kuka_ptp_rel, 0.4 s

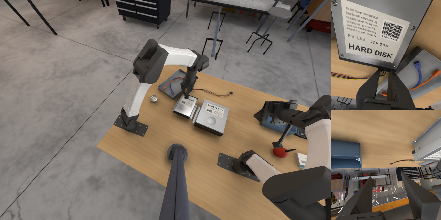R joints -25 -33 136 41 58 -37, 305 -337 122, 68 28 -68, -39 92 -1, 75. L joints 35 32 84 58 94 34, 375 66 27, 12 0 -99, 2 100 1, 20. Camera -99 24 628, 46 17 -87, 36 -93 0

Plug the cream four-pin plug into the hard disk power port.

L: PTP_REL {A1 0.54, A2 0.00, A3 -0.01, A4 -0.51, A5 -0.60, A6 -5.34}
L: GRIP(10.1)
